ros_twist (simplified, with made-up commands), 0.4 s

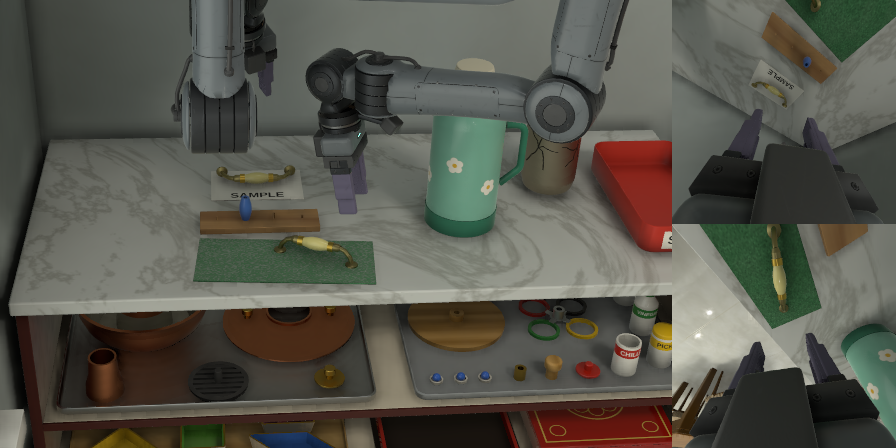R 198 55 136, -7 -18 -98, 97 -24 -3, 60. L 345 240 245, 29 0 -96, -49 86 -15, 60. Base. Camera -1371 81 1043, 85 0 -52, 2 -100 3

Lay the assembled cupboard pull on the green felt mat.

finished: true
